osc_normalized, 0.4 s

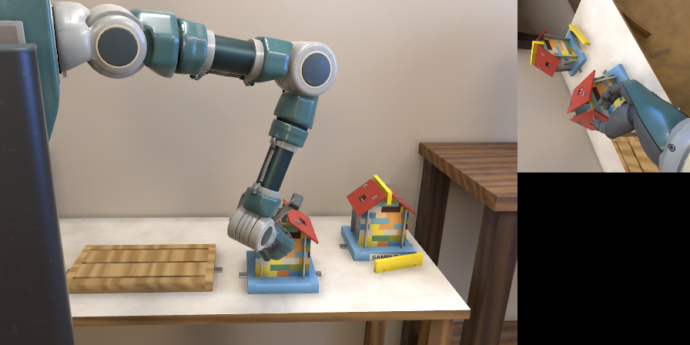R 204 -525 190, 95 -30 -7, -23 -54 -81, 28, tips 15 25 124, 24 68 125, 7 68 125, -9 37 72, -21 39 58. Base. Camera -722 -89 673, 87 -37 -32, -38 -92 1

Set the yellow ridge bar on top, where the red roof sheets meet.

[0.131, 0.119, 0.333, 0.091, 0.117, -0.242, 0.39, 0.000, 0.000, 0.000, 0.000, 0.000, 0.000, 0.000, 0.000, 0.000, -0.011, 0.017, -0.025, 0.000, 0.000, 0.000, 0.000, 0.000, 0.000]
